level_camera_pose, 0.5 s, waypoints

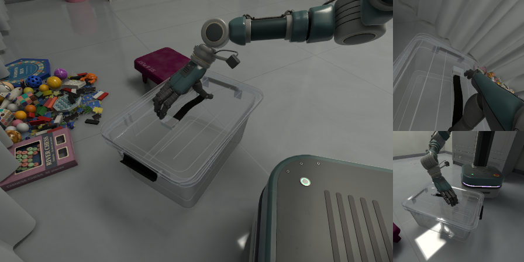R -29 453 544, 1 100 0, -85 1 -52, 96, tips 16 -36 106, 21 130 107, 4 131 108, -13 131 105, -31 125 83. Camera 666, 0 71 71, 100 0 0
R493613386501600500415501448096t500500500i500500500m500500500r500500500l500500500

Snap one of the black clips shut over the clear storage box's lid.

R493616386502600501418502443096t498500500l500500499
